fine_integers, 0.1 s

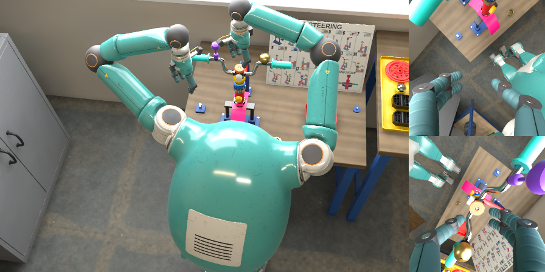R 435 89 423, 0 0 -100, 73 68 0, 43, tips 0 -31 146, 12 29 146, -12 29 146. L 282 245 421, 0 0 -100, -61 -79 0, 52, tips 0 35 146, 12 -34 146, -12 -34 146. Base. Camera -630 -194 1704, 48 21 -85, 29 -95 -7
43545,8911,42284,12582,28775,-6,4287,0,-3066,14567,1151,2931,14640,-1152,2931,14640,28214,24468,42097,-29725,10083,54,5193,0,3511,14561,1152,-3393,14634,-1151,-3390,14645,0,0,0

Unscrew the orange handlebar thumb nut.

43496,8937,41897,12586,28772,0,4288,0,-3093,14572,1152,2961,14718,-1151,2961,14718,28202,24474,42078,-29725,10081,54,5242,0,3541,14565,1151,-3428,14639,-1152,-3403,14649,-4,-2,0
